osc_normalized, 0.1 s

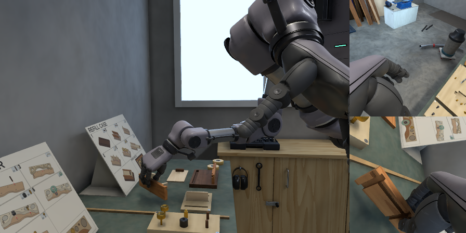R 522 -334 66, 14 -41 -90, 95 31 1, 6, tips 14 35 124, 21 56 126, 5 56 125, -11 41 60, -27 38 56. L 572 420 367, 63 13 -77, 49 -84 25, 96, tips 15 12 123, 26 -105 124, 5 -106 125, -16 -106 122, -40 -102 103. Base. Camera 793 647 439, -35 -93 -13, -93 36 -2

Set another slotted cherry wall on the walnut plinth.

[-0.104, -0.060, 0.059, 0.003, 0.012, -0.092, 1.00, 0.000, 0.000, 0.000, 0.000, 0.000, 0.000, 0.000, 0.000, 0.000, 0.000, 0.000, 0.000, 0.000, 0.000, 0.000, 0.000, 0.000, 0.000, 0.000, 0.000, 0.000, -1.00, 0.000, 0.000, 0.000, 0.000, 0.000, 0.000, 0.000, 0.000, 0.000, 0.000, 0.000, 0.000, 0.000, 0.000, 0.000, 0.000, 0.000, 0.000]
